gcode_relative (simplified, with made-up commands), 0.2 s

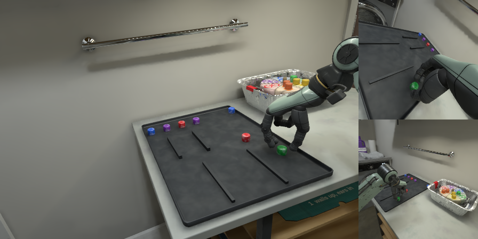R 430 173 41, -1 0 -100, 64 77 0, 33, tips 19 30 149, 31 82 150, 8 82 150, -13 49 79. Camera -122 405 386, 91 7 -41, 3 -99 -10

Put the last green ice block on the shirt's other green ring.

G91 G1 X-0.5 Y0.0 Z-10.1 A0.0 B0.0 C0.0 S23.8
M100 (thumb) -0.3 5.0 0.0
M100 (index) 0.0 -6.9 0.0
M100 (middle) 0.0 -4.9 0.0
